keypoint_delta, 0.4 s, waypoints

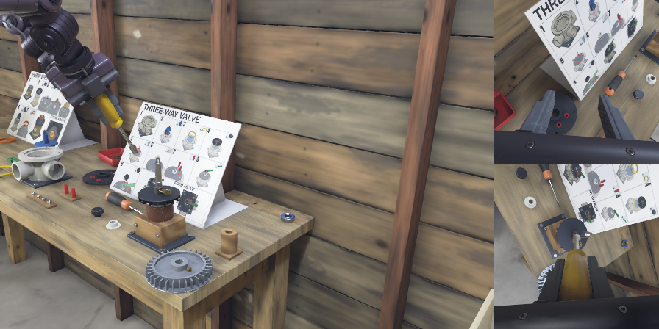R -287 228 956, 29 84 47, 74 -51 45, 26. L -490 284 1392, 64 77 -4, -7 0 -100, 53. Base. Camera 1373, 1 33 94, 100 -3 0

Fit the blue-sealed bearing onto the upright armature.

R500500501519487511481513488 L500500490497501494502502494 B500500500
